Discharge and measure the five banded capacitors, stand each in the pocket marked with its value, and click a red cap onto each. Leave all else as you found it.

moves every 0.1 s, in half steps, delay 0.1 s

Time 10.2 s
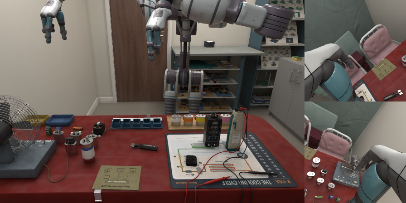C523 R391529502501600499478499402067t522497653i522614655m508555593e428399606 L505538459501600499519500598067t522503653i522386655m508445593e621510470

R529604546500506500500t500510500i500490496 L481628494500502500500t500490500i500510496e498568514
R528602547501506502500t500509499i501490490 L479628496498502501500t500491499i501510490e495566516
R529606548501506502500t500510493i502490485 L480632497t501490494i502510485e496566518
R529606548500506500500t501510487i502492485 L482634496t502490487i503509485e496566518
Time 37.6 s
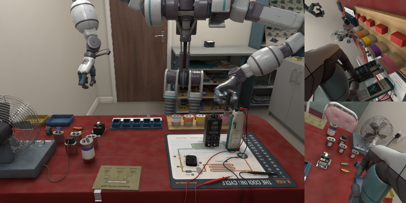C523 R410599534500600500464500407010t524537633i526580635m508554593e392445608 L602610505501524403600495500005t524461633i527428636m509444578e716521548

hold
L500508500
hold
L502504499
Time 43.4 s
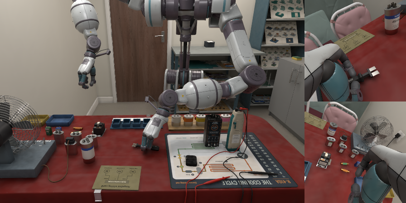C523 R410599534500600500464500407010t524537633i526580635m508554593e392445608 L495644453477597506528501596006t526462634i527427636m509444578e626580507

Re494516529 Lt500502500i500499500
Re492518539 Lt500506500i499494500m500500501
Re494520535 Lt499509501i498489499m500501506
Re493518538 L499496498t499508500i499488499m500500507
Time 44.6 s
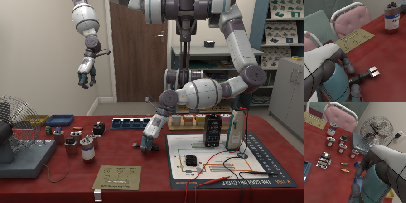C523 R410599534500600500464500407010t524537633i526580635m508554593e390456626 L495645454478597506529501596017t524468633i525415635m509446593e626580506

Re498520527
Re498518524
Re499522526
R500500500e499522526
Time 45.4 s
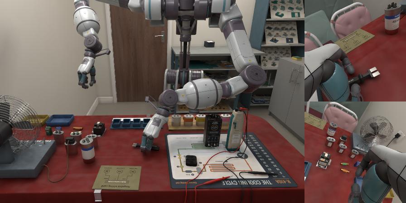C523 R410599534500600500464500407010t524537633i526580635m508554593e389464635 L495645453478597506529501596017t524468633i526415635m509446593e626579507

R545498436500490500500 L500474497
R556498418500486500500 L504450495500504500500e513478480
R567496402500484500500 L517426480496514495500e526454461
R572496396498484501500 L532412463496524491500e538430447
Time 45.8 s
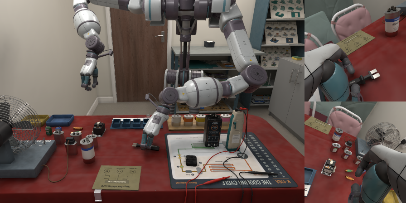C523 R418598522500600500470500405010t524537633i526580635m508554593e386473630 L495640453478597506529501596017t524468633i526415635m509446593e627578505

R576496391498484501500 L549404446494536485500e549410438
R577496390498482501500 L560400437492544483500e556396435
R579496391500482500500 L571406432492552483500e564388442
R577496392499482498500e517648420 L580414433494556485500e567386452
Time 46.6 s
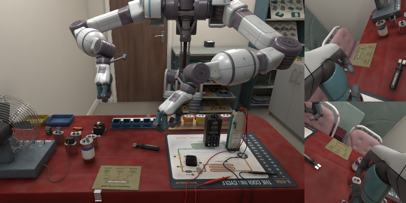C523 R449597480501600501493501400010t524537633i526580635m508554593e388530603 L521607432499600501580500560017t524468633i525416635m509446593e649541486

R579502416499488496500 L581484462500558500500e534414485
R577502420498490494500 L578492467500554500500e524452495
R581506422498490494500 L579498468503554500500
R589508418500488493500 L583500470503560500500
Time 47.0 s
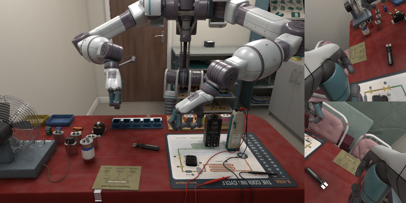C523 R466598462504600501502501400010t524537633i526580635m508554593e397546583 L537604425501600499597499523017t524468633i525416635m509446593e658526484

R595508414500488490500 L588500467503564500500
R601510415500490490500e567540405 L588502467503566500500
R602514419500490490500 L587506470503566498500
R601512422499490488500 L584504472504564495500e460492480
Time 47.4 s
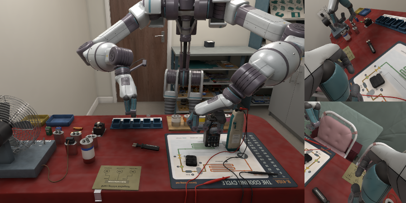C523 R485600445510599503510502400010t524537633i526580635m508554593e410557564 L554604419500600500598500480017t524468633i525416635m509446593e658529485

R602516423500492487500 L582506476504564492500e451488474
R602516423500492487500 L582510479506564491500e444486472
R603516421500492487500 L580516483508566487500e438488471
R603516421500490487500 L579518486508564484500e433488470
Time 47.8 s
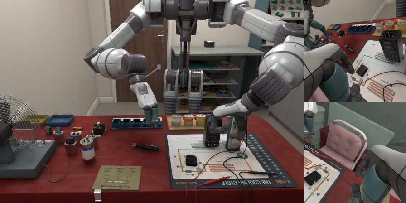C523 R506602429518598505517502401010t524537633i526580635m508554593e425562546 L571605414503600500580498439017t524468633i525416635m509446593e650527482

R603516421500492487500 L576520488508564481500e432490473
R602518423499492488500 L574522492509562478500e435490476
R603532431499492488500 L570528497509562478500e438496481
R600548437499494488500 L569530498509562476500e449498486
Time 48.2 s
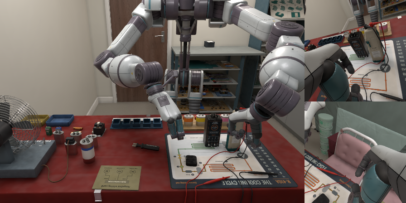C523 R528605413526596508523502403010t524537633i526580635m508554593e444564530 L587609411513599502546496411017t524468633i525416635m509446593e638525477

R596562445498496491500 L569536498508562474500e456502491
R591586462498496494500e588514467 L568556501508562474500e459514496
R578592474498498497500e573512478 L558574501506554478500e461528502
R559586486498500497500e562514489 L543586500505538484500e455540504
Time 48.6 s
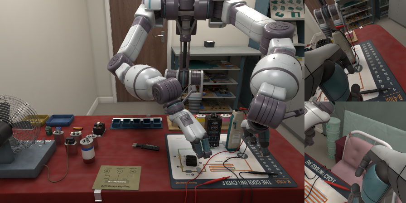C523 R548618403531594511529501404010t524537633i526580635m508554593e463566520 L601618411527596499504497400017t524468633i525416635m509446593e630527475

R544578495e552520499 L522588503502522489500e450546507
R530562500 L508572501
R517538500 L500542500
R507520502 L501522502
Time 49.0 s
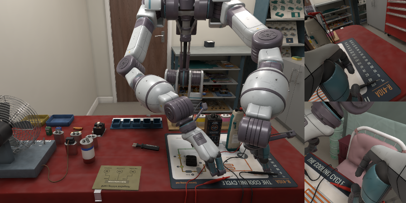C523 R559633401533594510529500404010t524537633i526580635m508554593e475569518 L607633411534594495486500401017t524468633i525416635m509446593e621535476

R500510503
hold
hold
hold
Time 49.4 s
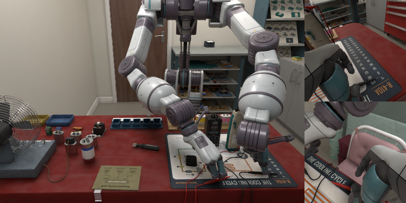C523 R560635401533594510529500404010t524537633i526580635m508554593e476569518 L608636411534594495486499401017t524468633i525416635m509446593e620536477

hold
R501514504 L496514501t500498500i500503500
R503528510 L494530502500498500500t500496500i500505500
R504544512500498500500 L494546505t500496500
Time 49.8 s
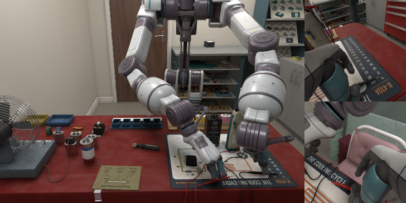C523 R560636401533594509529500404010t524537633i526580635m508554593e476570519 L608637411534594494486499401016t524468633i525416635m509446593e619537477

R502546509 L494544502500498500500t500498500i500499500
R501540504 L496538501t500499499i500502499m500500499
R502532503 L497530500t500502500i500501500m500500501
R500514500 L500516500t500501500i500500501
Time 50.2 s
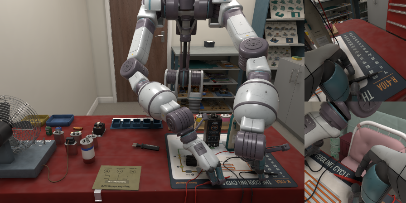C523 R560645403533594510530500404010t524537633i526580635m508554593e479573520 L606646412534594496487500401011t524464633i526419635m509446592e610543479

R500504500 Lt500498500i501503499m500500499
Lt500494498i501506498m500501496
Lt500491497i501508497
Lt500493499i501505499m500500496
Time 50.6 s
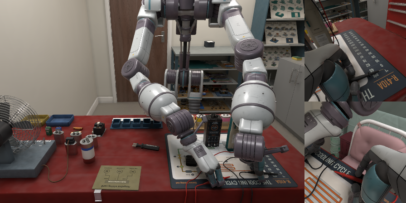C523 R560647404533594510529500404010t524537633i526580635m508554593e480573521 L606647412534594495487499401007t525463631i527423633m509446591e607545479

Lt499497501i500500501m500500496
L500504500t499501502i499497502m500500496
R500498497 Lt499503502i499496502m500500496
R499498496 Lt499502502i500499502m500500496
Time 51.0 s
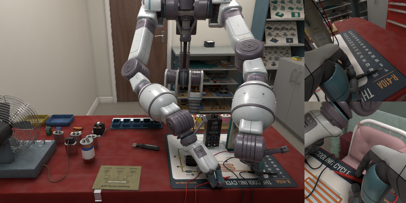C523 R560647403533594510529500404010t524537633i526580635m508554593e480573520 L606647412534594495487499401000t526456630i527427632m509446586e607545479

Lm500499498
Lm500499500
Lt498502502i499499502m500499503
R502500499 Lm500500504
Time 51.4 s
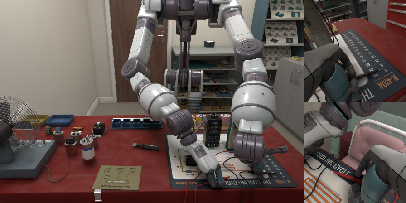C523 R560646403533594510529500404010t524537633i526580635m508554593e480573520 L606647412534594495487500401000t526457631i528428633m509446583e607545479

Lm500500504
Lt499506502i499493502m500500503
Lm500500503
R499502498
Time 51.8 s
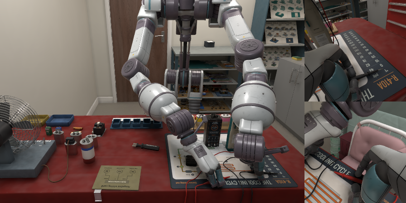C523 R560646403533594510529500404010t524537633i526580635m508554593e480573520 L606647412534594495488500401000t525457631i527427633m509446587e607545479

R499506498 Lm500500502
R500510497
R502510499 Lm500500501
R502506499
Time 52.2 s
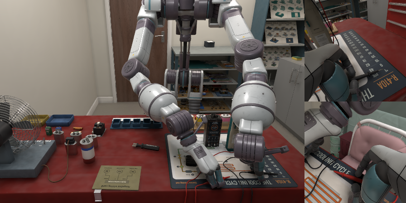C523 R560647403533594510529500404010t524537633i526580635m508554593e480573520 L606647412534594495487500401004t525459631i527424633m509446590e607545479

Lm500500501
R500502497
hold
hold
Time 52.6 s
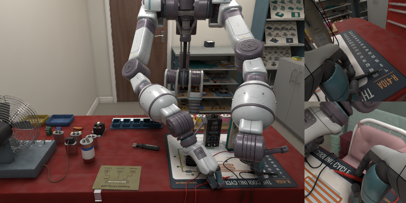C523 R560648403533594510529500404010t524537633i526580635m508554593e481573520 L606647412534594495487500401004t525459631i527424634m509446591e607545479

Rt500501500i500498500 Lt499498501i500503501
Rt500505500i500495500 L501506502t499496501i500505501m500500499
L501504502t500494500i501507500m500500496
Ri501495500 Li501505499
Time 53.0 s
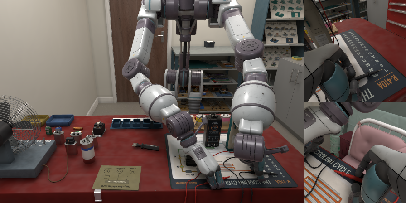C523 R560648403533594510529500404007t524538633i526578635m508554593e481573520 L606647412534594495487500401002t525458632i527426634m509446591e608544479

Rt500502500i501495500 L502502499m500500496
Rt500502500i501495500 Lt499497499i500503499m500500496
Rt500503500i501495500 Lm500500496
Rt499503500i500495500 Lt500497499m500500496
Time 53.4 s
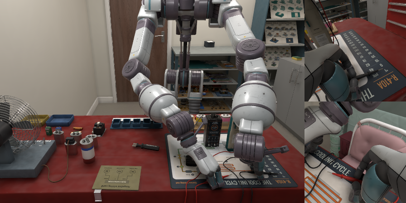C523 R560648403533594510529500404000t525542633i527571636m508554593e481573520 L606647412534594495487500401000t525455632i527429634m509446585e608544479

Rt500504500i500495500 Li501504499m500500496
Rt500501499i500499499m500500499 L501504502t500497500i500503499
R500504500t501503498i501497497m500500497 Lt500499500i500501500m500499498
Rt501505497i501496496m500499496 Lm500499500
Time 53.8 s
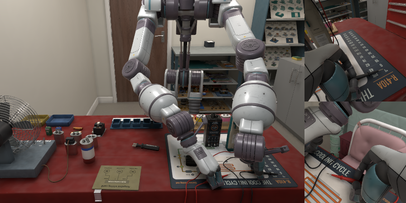C523 R560648403533594510529500404000t524544634i527568636m508554593e481573520 L606647412534594495487499401000t525455632i527430634m509446580e608544479

R500504500m500500496 Lm500500501
R500504500i501495498m500500496 L500504500t500498500i500502499m500500501
R500504500m500500496 Lt500497500m500500499
R500506500m500500496 Lt500497499i500503499
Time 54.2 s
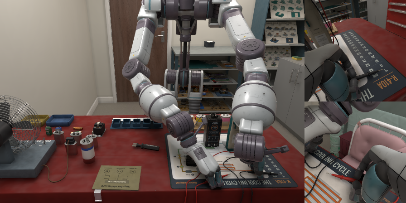C523 R560648403533594510529500404000t524544633i528568635m508554588e481573520 L606647412534594495487499401000t525455632i527430634m509445581e608544479

Rt500505498m500500496 Lt500496499
R501504502 Lm500499499
Rm500500496 Li501504498
hold
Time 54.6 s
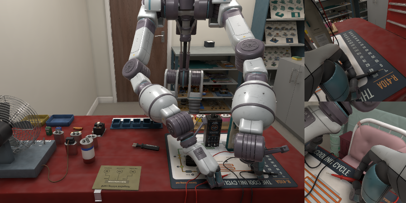C523 R560648403533594510529500404000t524544633i528568635m508554583e481573520 L606647412534594495487499401000t525454632i527430634m509445579e608544479

R500504500
Rm500501498 L501502502
hold
hold
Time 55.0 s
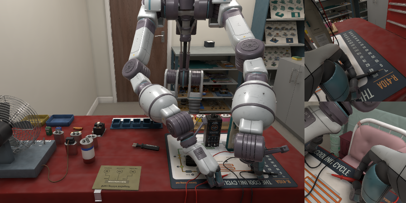C523 R560648403533594510529500404000t524544633i528568635m508555580e481573520 L606647412534594495487499401000t525454632i528430634m509444579e608544479

hold
R500496500t501508497i501492496 L500494500t501493497i501507497
R500488500t501510496i501490495 L500482500t501491496i501509496
R500472500 L502462499500498500500t501492497i501507497
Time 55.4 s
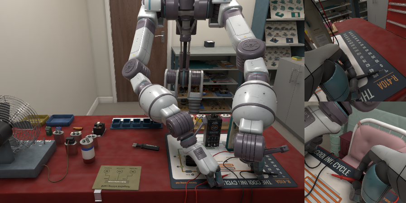C523 R560648403533594510529500404000t524544633i528568635m508555579e481573520 L606647412534594495487500401000t525454632i528430634m509444579e609544479

R500458500t501511495i502489494 L506444501500496500500t501495498i501504498
R495444506t501508497i501492496 L518426504500486500500
R488432511t501505498i501495498m500501499 L532414509501474502500t501494498i501505498
R470422520i501495497 L553418510501460502500t501493497i501506497e586456498
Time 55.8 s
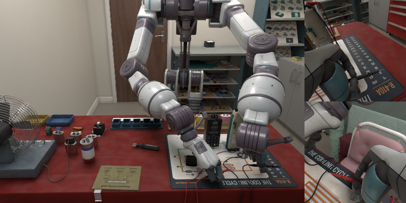C523 R560640403533594510529500404000t524545633i527567635m508555579e477572520 L607636412535594496491499400000t525454632i528431635m509444579e621537477

R452422529t501507497i501493497 L566430515503448500500t501492496i501507496e585464506
R434432542t501508496i501492496 L574448519503442500500t501491496i501508496e581478514
R424440549t501509496i502491495m500500501 L571458522501442502500t501490495i502509495e583486520
R419446556t501510495i502490494 L566466525501442502500e586490528
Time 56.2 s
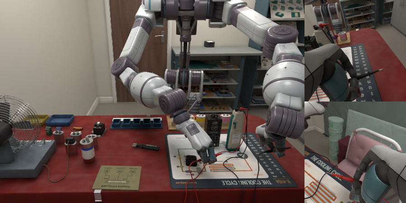C523 R551625408532594509529499404000t524545633i527567636m508556578e463571525 L619621415535594507523499403000t525454632i527430635m509444579e638530478

R422452563t501511495 L561474534501442502500i502510495e594492535
R431462574504496499500 L554480542501442502500
R442464583503494500500e415488556 L549482548501440502500
R457474597503492500500i502489494 L540488557501440502500
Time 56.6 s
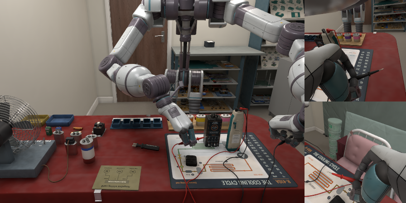C523 R536615421532594509529499404000t524545633i527567636m508556579e445570535 L631615422529594520558499419000t525453632i528431635m509444579e657528485

R473486608503492500500 L535494564501442502500
R490492610502490499500 L529494568500442503500
R501496612502490499500 L525496574500440503500e614482592
R507502612503490498500 L519502578500440503500e609476599
